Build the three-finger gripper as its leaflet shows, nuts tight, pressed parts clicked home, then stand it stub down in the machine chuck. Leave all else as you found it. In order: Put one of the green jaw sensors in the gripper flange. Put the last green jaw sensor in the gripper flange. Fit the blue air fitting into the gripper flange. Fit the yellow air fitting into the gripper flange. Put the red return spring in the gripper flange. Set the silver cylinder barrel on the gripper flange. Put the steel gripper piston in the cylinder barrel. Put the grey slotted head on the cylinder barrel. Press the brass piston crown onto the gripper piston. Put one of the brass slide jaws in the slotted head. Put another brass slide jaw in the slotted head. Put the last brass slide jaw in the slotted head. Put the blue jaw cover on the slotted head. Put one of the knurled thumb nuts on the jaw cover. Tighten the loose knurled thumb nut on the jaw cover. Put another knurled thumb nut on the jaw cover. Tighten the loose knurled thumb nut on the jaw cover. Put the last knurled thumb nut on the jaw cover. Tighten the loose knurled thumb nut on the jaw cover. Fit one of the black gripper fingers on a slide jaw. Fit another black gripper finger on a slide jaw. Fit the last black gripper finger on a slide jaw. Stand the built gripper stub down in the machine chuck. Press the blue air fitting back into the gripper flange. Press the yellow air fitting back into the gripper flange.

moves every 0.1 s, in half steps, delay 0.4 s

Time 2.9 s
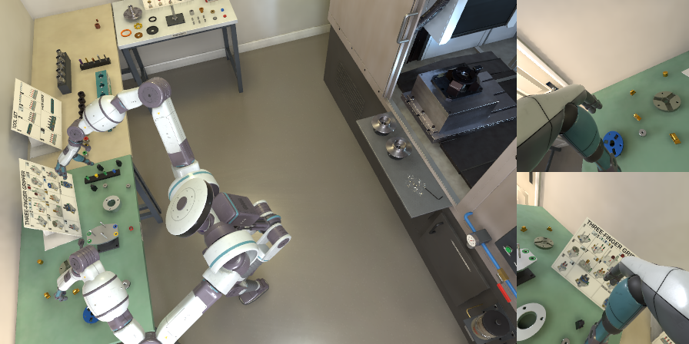C557 R248891511500600500415500448119t521487652i530630654m506630655e370791545 L286897365501600500585499553119t521514652i530370654m506370654e371901303

hold
R500498500 L500496500
R500490500e503492501 L500490500e502488499
R501480502e503482501 L501480502e503480501
R503472501e503472501 L503470501e503472503
R503464501e501466502 L503464501e504468505
R500456500e503460501 L500458500e505462507
R500452500e504456499 L500450500e501458508
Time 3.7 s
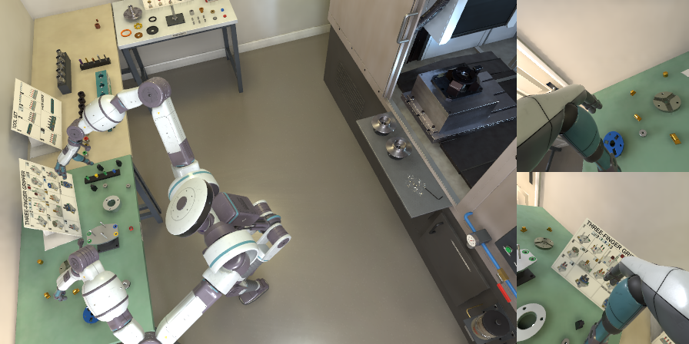C557 R248890511500600500415500448119t521487652i530630654m506630655e371791545 L286895365501600500585499553119t521514652i530370654m506370654e371900303

R500448500e506456498 L500446500e501458508
R500448500e506458500 L500450500e501458508
R500454500e503460501 L500456500498500501500e502462506
R500460500498500501500e502460499 L500458500e504462505
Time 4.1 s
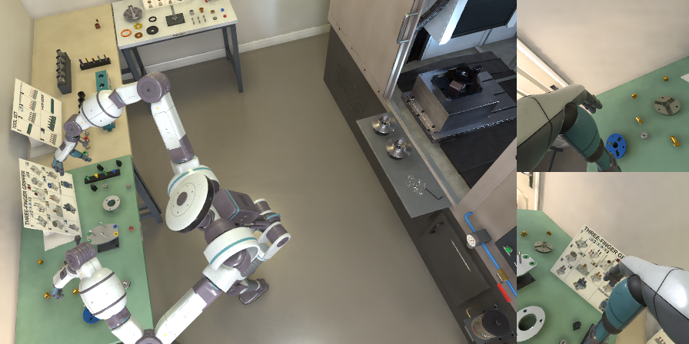C557 R248881512500600500415500448119t521487652i530630654m506630655e371784545 L287887365501600500585499553119t521514652i530370654m506370654e372893304

R499462498e501460502 L500460500e504464505
R500458500e501460502 L500458500e504462505
R500456500e503458501 L500456500e504460505
R500456500e502458499 L500456500e504460505
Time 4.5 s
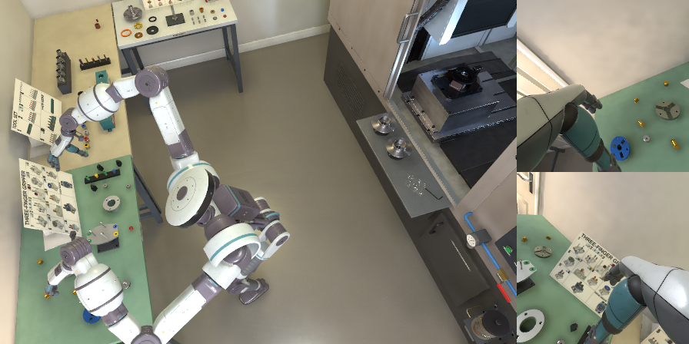C557 R249871512500600500415500448119t521487652i530630654m506630655e372775545 L287876365501600499585500552119t521514652i530370654m506370654e372884305

R500456500e502458499 L500456500e503462507
R500456500e503458501 L500456500e503464507
R500458500501500502500e503458501 L500456500501500502500e505462507
R500460500e501458502 L500458500e507462506
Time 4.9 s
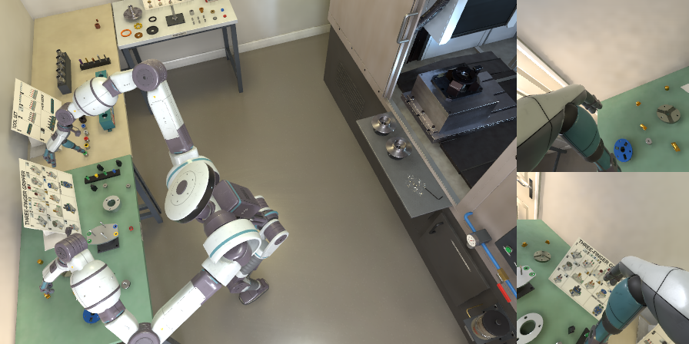C557 R248863512500600500415500448119t521487652i530630654m506630655e372766545 L287868365500600499585500553119t521514652i530370654m506370654e373876307

R500456500e502456499 L500456500e506460509
R501454502e502454499 L500454500e504458509
R501454502e502454499 L501454502e504458511
R500456500e500454500 L501456502e506458510
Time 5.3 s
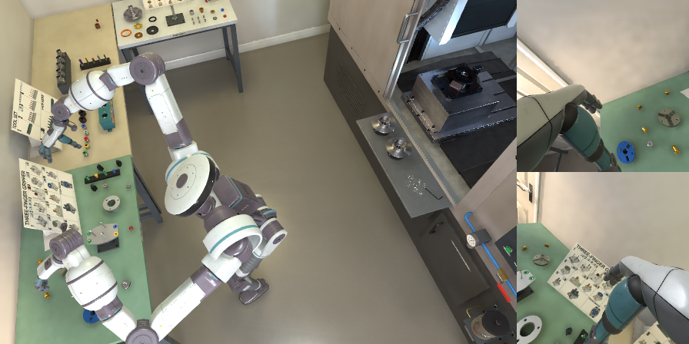C557 R249853511499600500415499448119t521487652i530630654m506630655e373758545 L287858365500600499585501552119t521514652i530370654m506370654e373868308

R502454499e502452499 L501454502e508458510
R502456499e502452499 L502456499498500501500e511458511
R500456500498500501500e499450498 L502456499e511458511
R500458500e500452500 L502456499e513456512
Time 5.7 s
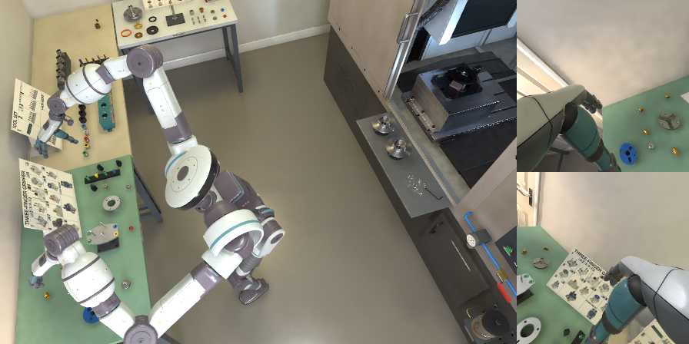C557 R249843512499600500415499448119t521487652i530630654m506630655e373748545 L287848365500600499585501552119t521514652i530370654m506370654e374859310

R501456502e502450499 L500456500e514456514
R501458502e500450500 L500458500e517456515
R500458500e499450498 L500458500e519456516
R502460499e499452498 L500458500e520458518
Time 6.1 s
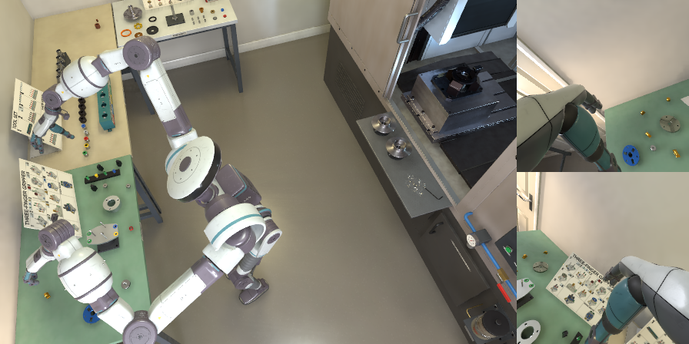C557 R249833512499600499415499448119t521487652i530630654m506630655e373738545 L287838365499600498585501552119t521514652i530370654m506370654e376850312

R502462499e499456498 L500464500e522462522
R499468498e496460500 L500472500e524466523
R497478499502500499500e492468501 L498482501502500499500e529470523
R495490498e490480497 L496492500e520486522
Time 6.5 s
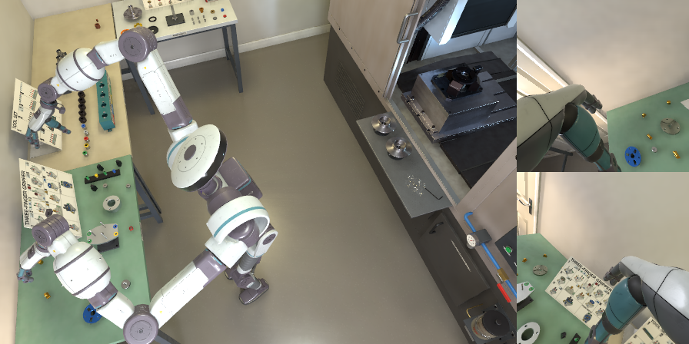C557 R249824512499600499415499448119t521487652i530630654m506630655e373728544 L287829365500600498585501552119t521514652i530370654m506370654e380840315

R495502498502500499500 L497504497e507506517
R497510497 L497514497501500497500e497518510
R497500497500500500500 L497504497
hold
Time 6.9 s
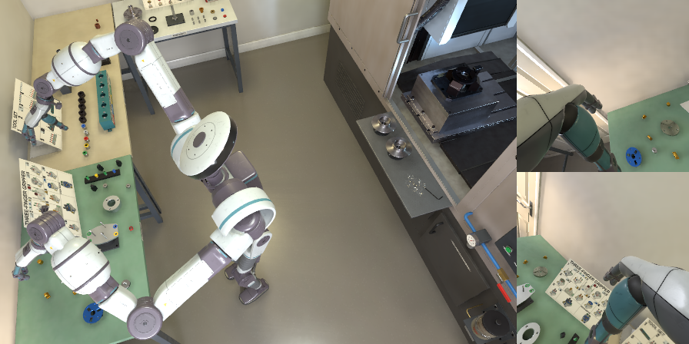C557 R249818512500600500415499448119t521487652i530630654m506630655e372719544 L287823365500600499585500552119t521514652i530370654m506370654e385833320

hold
hold
B500499499
B501496497
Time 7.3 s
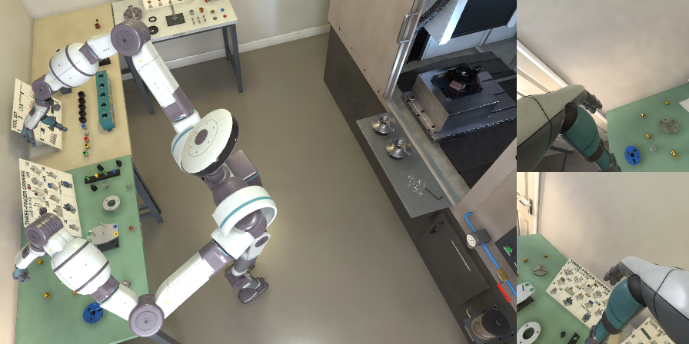C557 R248820511501600500415501448119t521487652i530630654m506630655e369718543 L286826364502600500585499552119t521514652i530370654m506370654e386835323

B503490493
B506484489
B508479485
R495504509 B509474481
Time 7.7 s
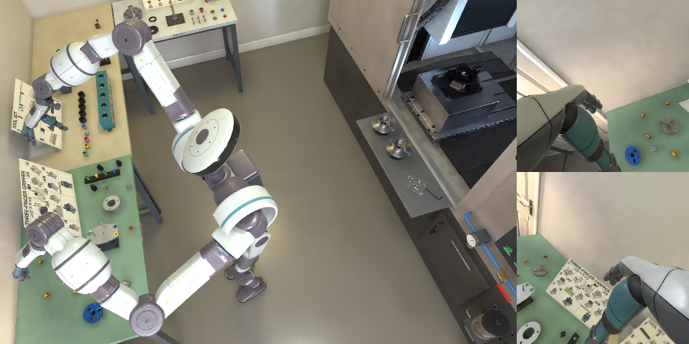C557 R248819512500600500415500448119t521487652i530630654m506630655e370718543 L287825365501600500585499552119t521514652i530370654m506370654e385834323

B509470478
B510467476
B512465475
B513463474
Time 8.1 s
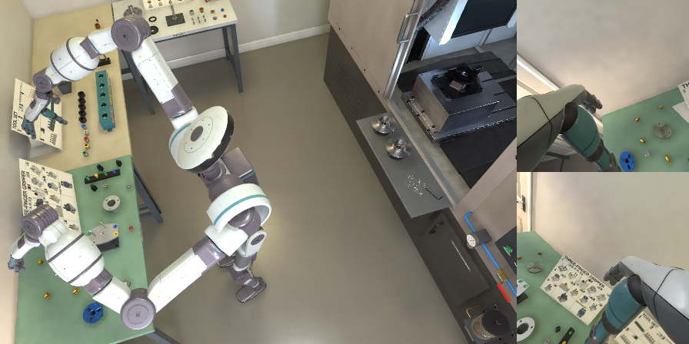C557 R245819523500600501413500451119t521487652i530630654m506630655e368718550 L278825375501600500587499549119t521514652i530370654m506370654e377834328

B512463473
B512463473
B512463474
B511465475
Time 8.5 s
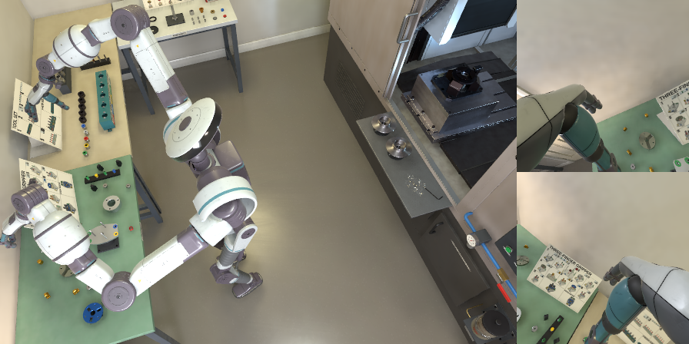C557 R240819548500600500410500457119t521487652i530630654m506630655e364718564 L262825398501600500590499543119t521514652i530370654m506370654e358834343

B510468477
B509472479
B508476482
B507481486
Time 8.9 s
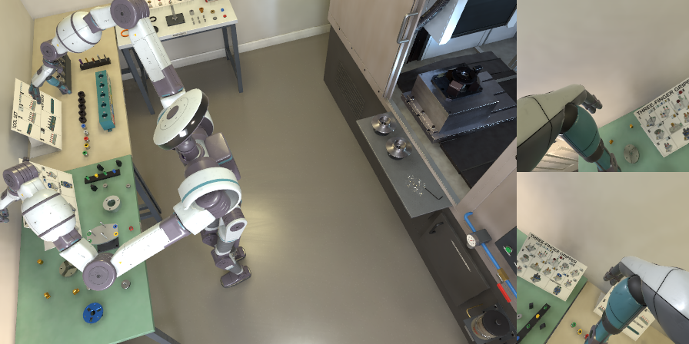C557 R236819571500600500407500464119t521487652i530630654m506630655e361718582 L247825420501600500593499536119t521514652i530370654m506370654e338834361

B505486490
B503491494
hold
hold
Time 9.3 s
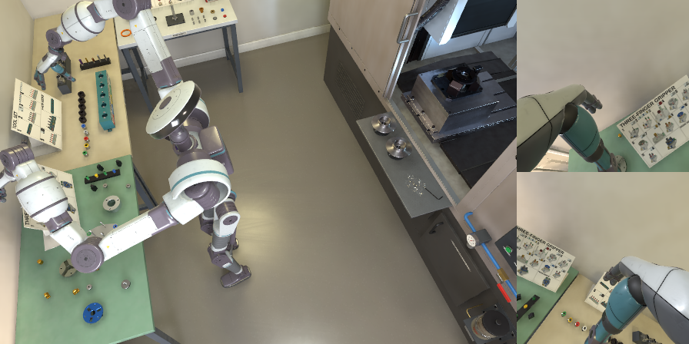C557 R234820595500600500405500470119t521487652i530630654m506630655e360718595 L236825444501600499595499530119t521514652i530370654m506370654e323834377

hold
hold
L498500501
hold
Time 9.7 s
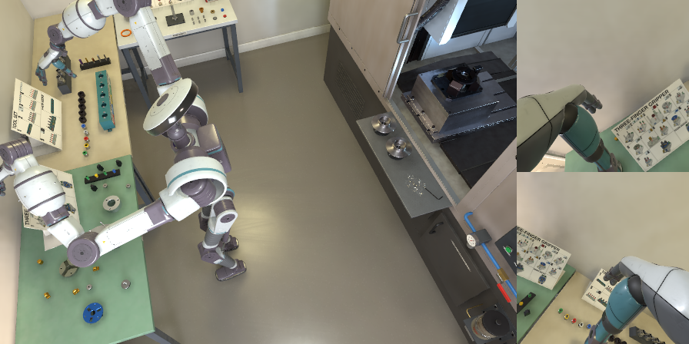C557 R234820601500600500404500471119t521487652i530630654m506630655e360718600 L233825449501600499596499529119t521514652i530370654m506370654e318834382

hold
hold
hold
hold
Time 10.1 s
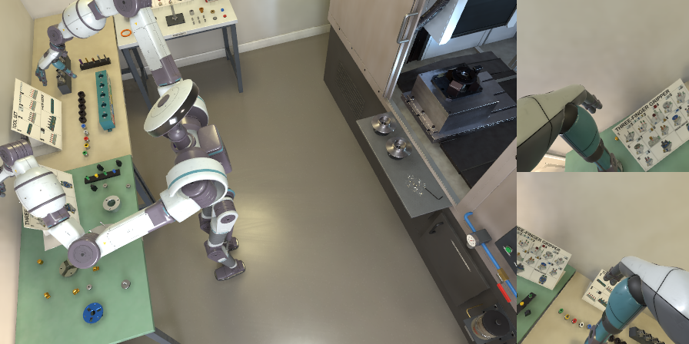C557 R234819600500600500404500471119t521487652i530630654m506630655e360718600 L233825448501600500596499529119t521514652i530370654m506370654e318834382

hold
hold
R501502502
R501502504496498501500
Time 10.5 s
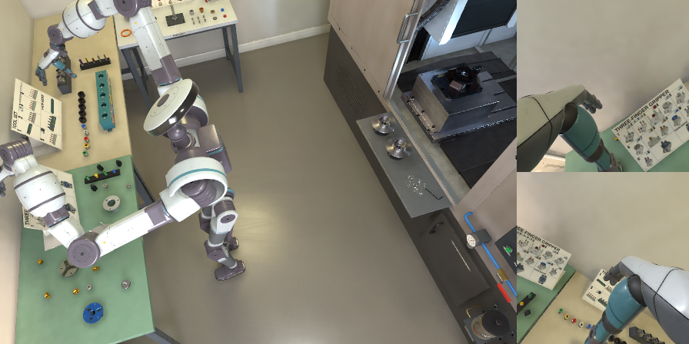C557 R234819600500600500404500471119t521487652i530630654m506630655e360718600 L233825449501600499596499529119t521514652i530370654m506370654e318834382

R504504505495498504500
R507506506493498505500e510510520
R507508508493498505500e511512522
R507510508490496506500e515518531
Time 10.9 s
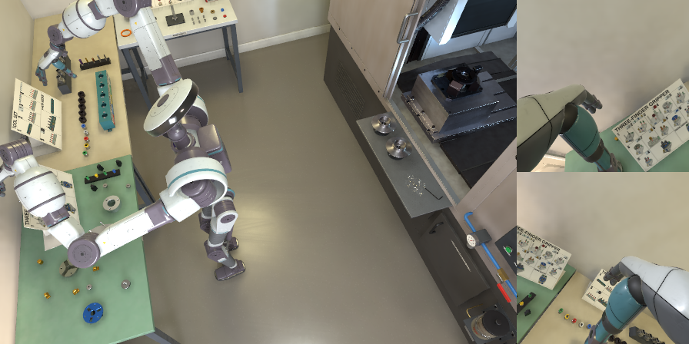C557 R234819600500600500404500471119t521487652i530630654m506630655e360718600 L233825449501600500596499529119t521514652i530370654m506370654e318834382

R507512508488494507500e518524540
R507514508487494510500e520530546
R507516508487496512500e523534551
R509520505486494512500e522540554
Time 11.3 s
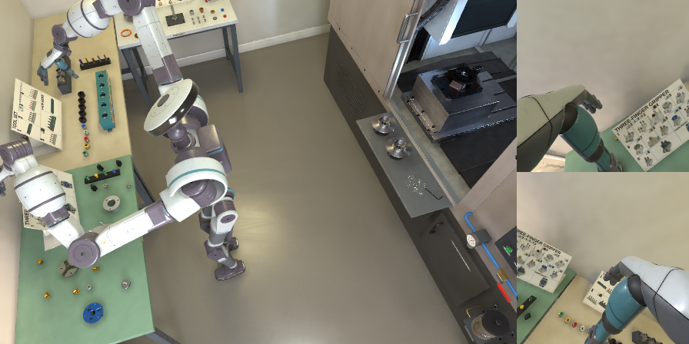C557 R235821601497600495405495470119t521487652i530630654m506630655e362721604 L233825449501600500596499529119t521514652i530370654m506370654e318834382

R506518504484494515500e523546558
R501524504484494515500e521554558
R496526501485496517500e522560560
R494526500485496521500e520564561
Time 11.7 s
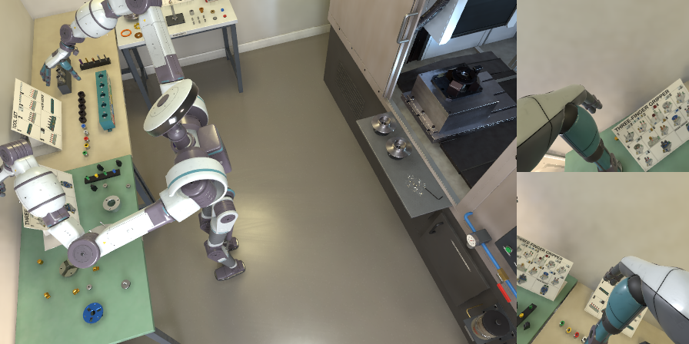C557 R236824602490598486407485467119t521487652i530630654m506630655e366727613 L233825448501600500596499529119t521514652i530370654m506370654e318834382

R489528504487498522500e520570561
R483532507490502523500e515576559
R478540509493506525500e510582556
R470540512496510523500e508586553
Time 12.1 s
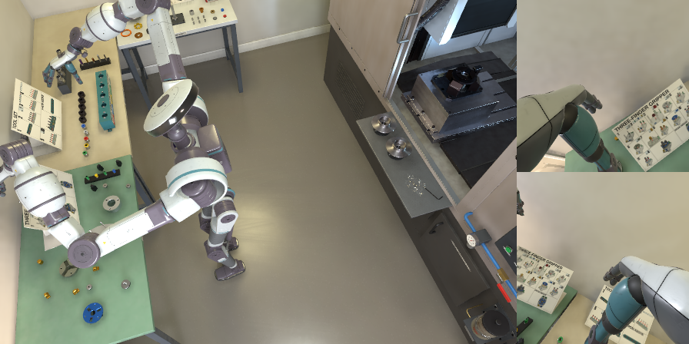C557 R236828602481595476410473465119t521487652i530630654m506630655e371737626 L233825448501600500596499529119t521514652i530370654m506370654e318834382

R467548513503512518500e502588549
R468560513508514514500e496590543
R470562510511514511500e494590539
R473572507513514506500e487590533
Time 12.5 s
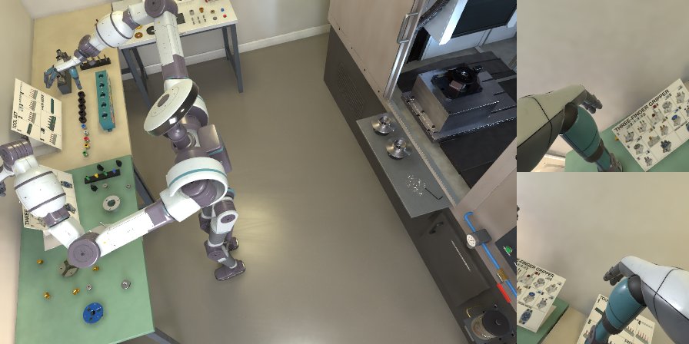C557 R232834603465588469416455469119t521486652i530630654m506630655e374753638 L233825449501600500596499529119t521514652i530370654m506370654e318834382

R477580501515512500500
R483586490517508493500e478590522
R486588476517502489500e474586517
R493590462519498484500e468582511
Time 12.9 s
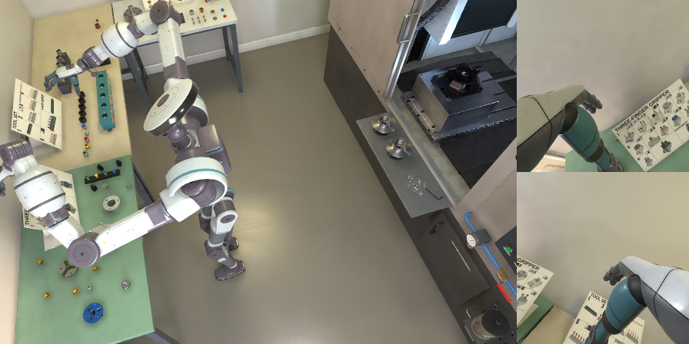C557 R224847606452585478419447474119t521486652i530630654m506630655e373771647 L233825449501600500596499529119t521514652i530370654m506370654e318834382

R499586449519492484500e466582507
R507586437518486480500e460580501
R513580426517480478500e457574496
R520570415517474478500e456566492
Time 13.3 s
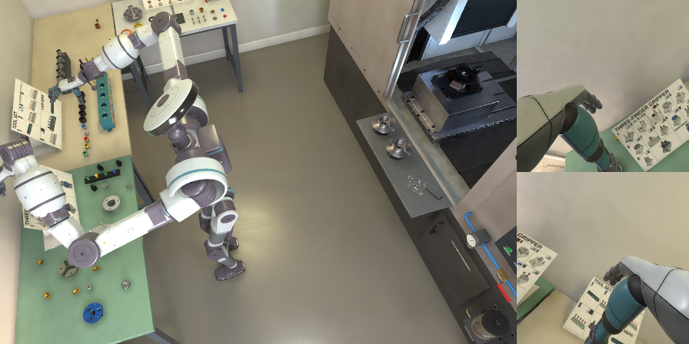C557 R221866603456589489415455472119t521486652i530630654m506630655e369789651 L233825449501600499596499529119t521514652i530370654m506370654e318834382

R525568406515468479500
R528550403513464480500
R536548402511462480500
R538540401510458481500
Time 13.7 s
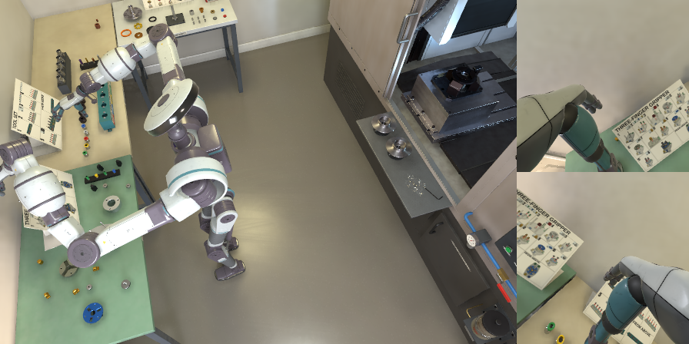C557 R223881591469595497414470460119t521486652i530630654m506630654e361806652 L233824449501600499596499529119t521514652i530370654m506370654e318834382

R537526403509456484500e450542477
R540520406507454484500e449532475
R542512406504452488500
R542504412503454490500
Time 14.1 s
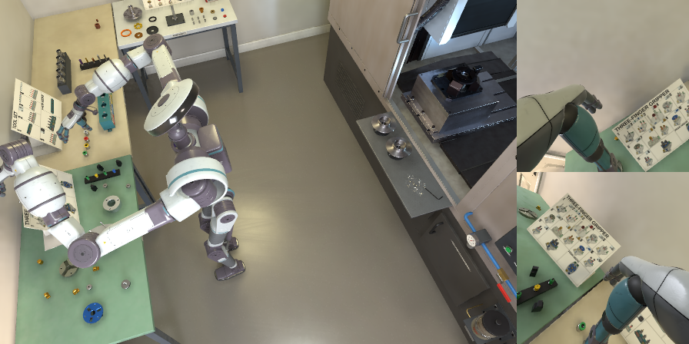C557 R231895569485599501426489433119t521486652i530630654m506630654e350818649 L233825448501600499596499529119t521514652i530370654m506370654e318834382

R541502425501458491500
R540498432501460491500e460518475
R534494441500462494500e462512476
R530492447498466494500e468510479
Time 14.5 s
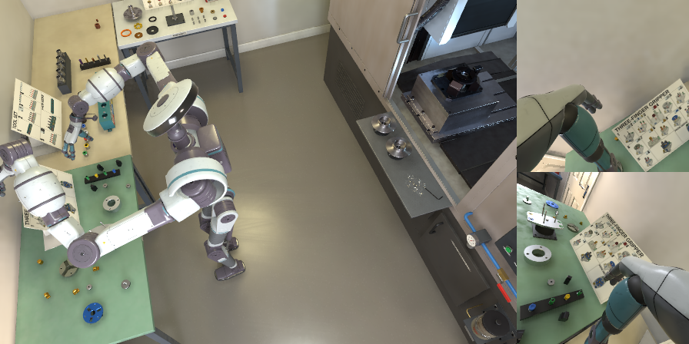C557 R239899549493600503452499412119t521486652i530630654m506630654e340826644 L233825449501600499596499529119t521514652i530370654m506370654e318834382

R529494454498470494500e473512481
R524492462499474496500e475510482
R520494470499478496500e481508486
R515496479499484496500e485504489
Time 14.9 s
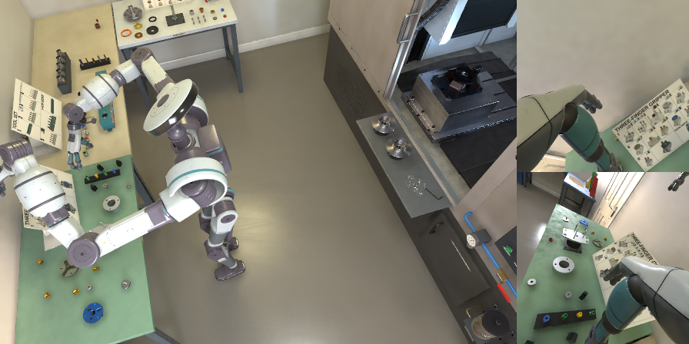C557 R247898537497600502477501403119t521486652i530630654m506630654e332830639 L233825449501600499596499529119t521514652i530370654m506370654e318834382

R509496486497490499500
R505498491499494498500
hold
R502498499500500500500
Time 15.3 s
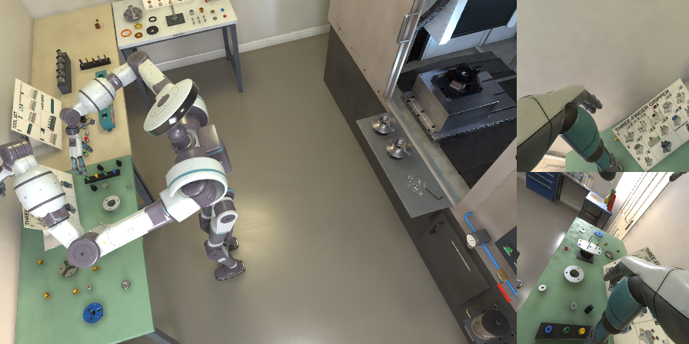C557 R253897528499600501496501400119t521486652i530630654m506630654e327832635 L233825448501600499596499529119t521514652i530370654m506370654e318834382

R500500500
R500500500
hold
Ri499500500m500492500
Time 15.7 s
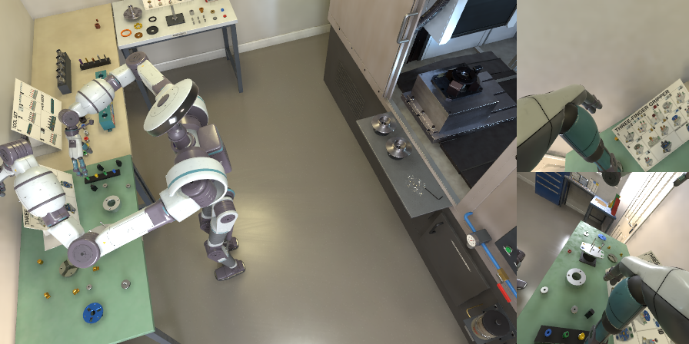C557 R254896526500600500502500400119t521486652i530630654m506630654e325833634 L233825449501600499596499529119t521514652i530370654m506370654e318834382

Ri496500500m500460493
Ri493500499m501433467
Ri493500499m502438446
Rm501466453
Rm501490472
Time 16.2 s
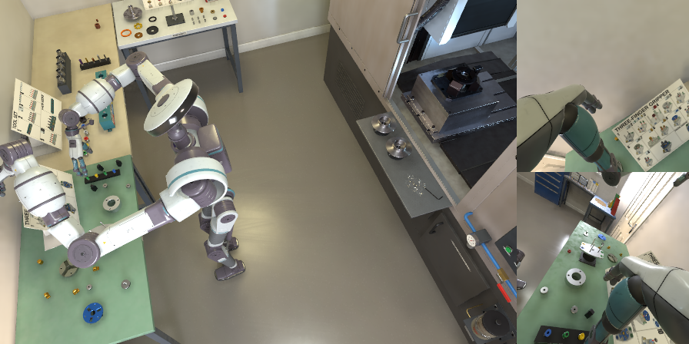C557 R254896526500600500502500400119t521486652i530630654m506629654e325833634 L233825449501600500596499529119t521514652i530370654m506370654e318834382

Rm501498490
Rm501499494
hold
Rm500500498
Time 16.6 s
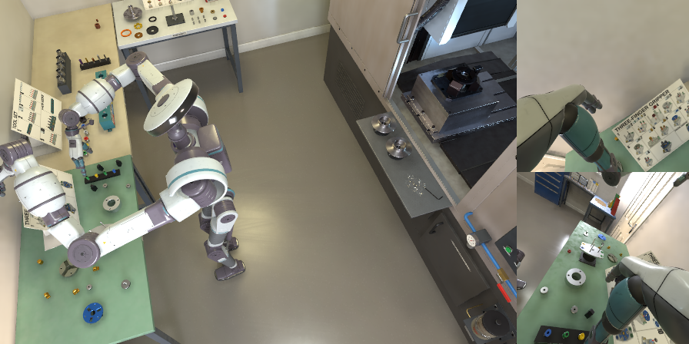C557 R254896526500600500502500400086t521486652i522629653m507556605e325833634 L233825449501600500596499529119t521514652i530370654m506370654e318834382

hold
hold
R500520506t500501500i500495501 L512512487500502500500e515498472
R499542513t500504501i500489502 L525528471500506500500e532494440
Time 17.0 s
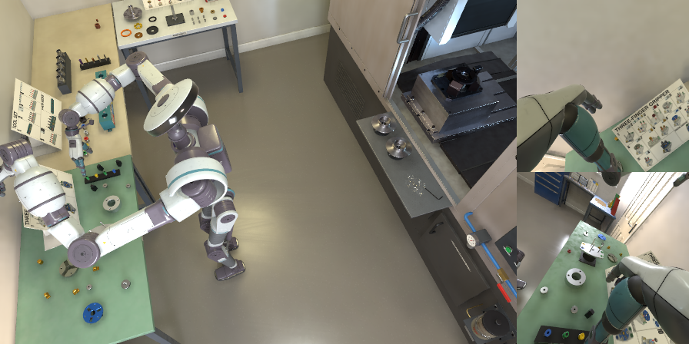C557 R254896526500600500502500400086t521486652i522629653m509554594e325833634 L233825449501600500596499529119t521514652i530370654m506370654e318834382

R497568520t500507502i500487502 L541546451500510500500e553494407
R495584526500498500500t500509501i500487501 L553556438502514499500e566514402
R495596530t500511500i500489500 L559562431502514499500e575538412
R495594530t500511500i500489500 L559564433502514499500
R494582528t500510500i500489500 L558562436502514499500
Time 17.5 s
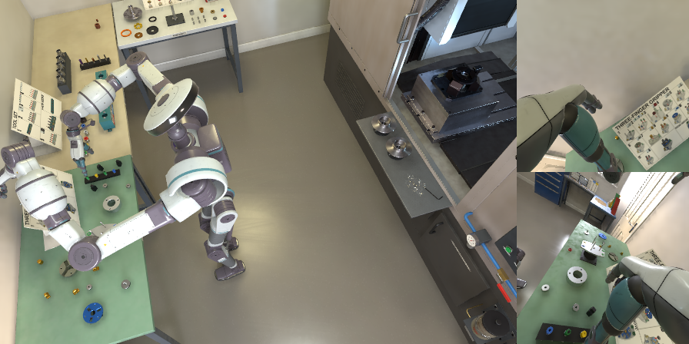C557 R254901528500600500502500400081t522488652i522624654m508554593e326834634 L235828446501600499596499527119t521514652i530370654m506370654e321833376

R497570525t500510500i500489500 L558564436502514499500
R499552518501500502500t500511500i500489500 L559564433500514500500
R499534509t500510500i500489500 L559562433499514498500
R500516504t500510500i501489500 L559564433501514497500
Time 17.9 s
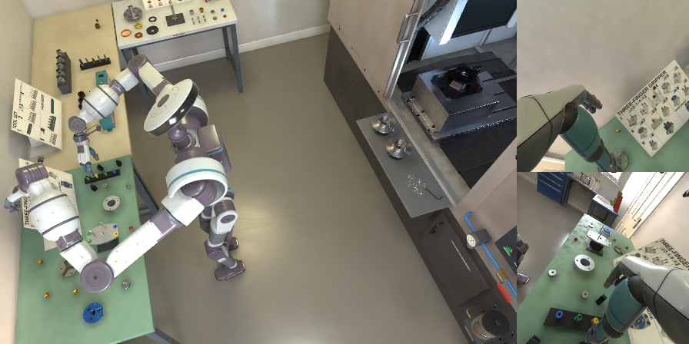C557 R253917532501600500503500400063t522499653i522610655m508554593e327838634 L245839434500600499598500518119t521514652i530370654m506370654e336840358

Rt500510500i501493500 L557564434502514499500
R500502500t500510500i501495500 L557564434500514500500
Rt500510500i500496500 L557562434499514498500e607524455
Rt500510500 L556562435501514497500e610516458
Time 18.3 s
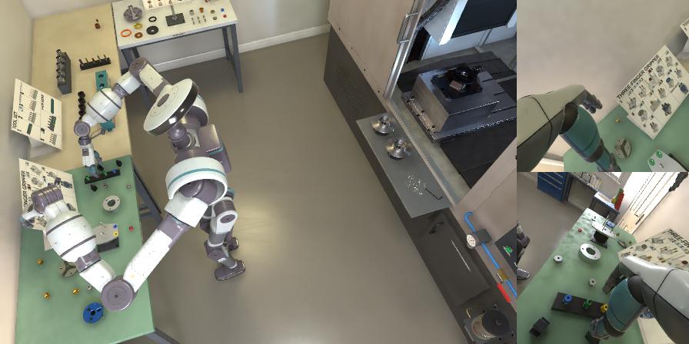C557 R252931537500600500503500400041t522513653i522594655m508554593e327842633 L259853419500600499600500507119t521514652i530370654m506370654e355849344

Rt500505499i500492499m500500499 L556564435502514499500e613504459
Rt500500499i500499500m500501500 L557564434500514500500e615492460
Rt500501500m500500501 L559564433500514500500e613484465
Rt500505499i500497499m500500499 L557560434502514499500e611474471
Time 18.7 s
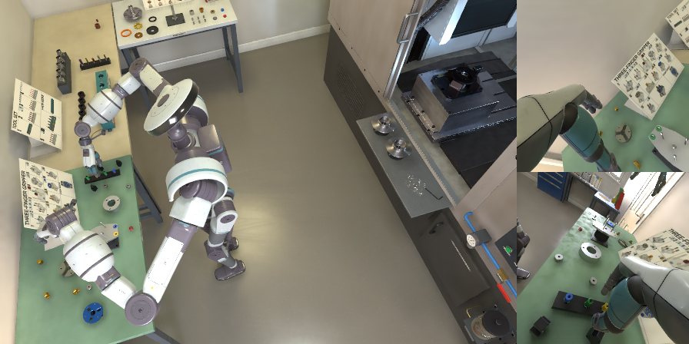C557 R252932537500600500503500400025t522525654i523586655m508554593e327842633 L272867405500600499600500496119t521514652i530370654m506370654e377855332

Rt501514498i502488497m500499496 L557562434502514499500e609466476
Rt500501500i500502500m500499500 L556564435500512500500e602458481
Rm500500502 L556562436500512500500
L550556443502512499500
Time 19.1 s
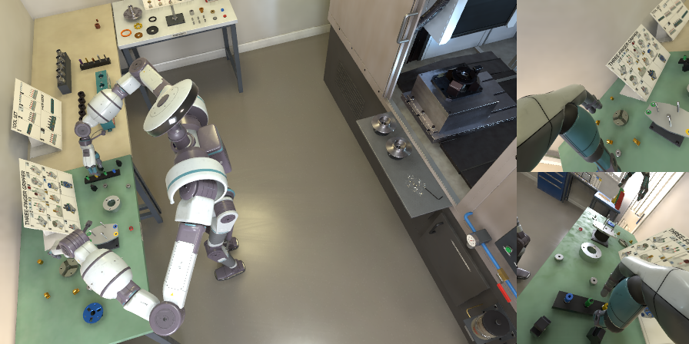C557 R252932537500600500503500400020t522529653i523583655m508555593e327842633 L284880391500600499599500485119t521514652i530370654m506370654e401854324

L543548451502510499500
L529534465500508500500
L519522477
L511512489499502498500
